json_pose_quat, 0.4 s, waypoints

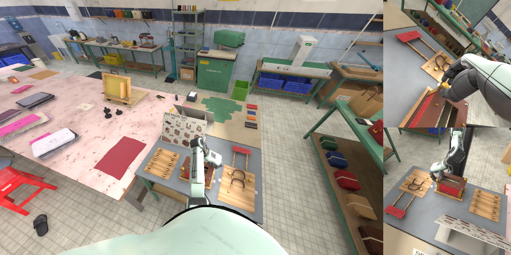R 586 65 158, -1 0 -100, 16 -99 0, 20, tips 19 35 149, 31 74 150, 8 75 149, -13 51 68. Base. Head 23 46. Camera 105 32 1011, 64 27 -72, 39 -92 0
{"arm": {"position": [0.586, 0.065, 0.158], "rotation": [0.001, 0.997, 0.078, -0.003], "gripper": 0.020, "thumb": [0.019, 0.035, 0.149], "index": [0.031, 0.074, 0.150], "middle": [0.008, 0.075, 0.149], "ring": [-0.013, 0.051, 0.068]}, "base": [0.000, 0.000, 0.000], "head": [0.401, 0.798]}

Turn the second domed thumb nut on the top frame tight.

{"arm": {"position": [0.585, 0.065, 0.157], "rotation": [0.000, 0.919, 0.394, 0.001], "gripper": 0.031, "thumb": [0.020, 0.031, 0.149], "index": [0.031, 0.081, 0.150], "middle": [0.008, 0.080, 0.150], "ring": [-0.013, 0.050, 0.074]}}
